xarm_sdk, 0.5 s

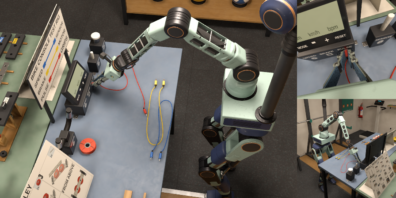R 716 -32 57, 66 1 -75, 1 -100 0, 12. Base. Camera 207 1069 1523, 13 -57 -81, -99 -17 -4
arm.set_servo_cartesian([716.5, -32.3, 57.5, 179.8, -41.4, 0.8])
arm.set_gripper_position(74)
base.move(0.0, 0.0, 0.0)

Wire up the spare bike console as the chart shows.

arm.set_servo_cartesian([712.7, -32.5, 60.9, 179.8, -41.4, 1.1])
arm.set_gripper_position(196)
base.move(-0.1, 0.0, 0.0)
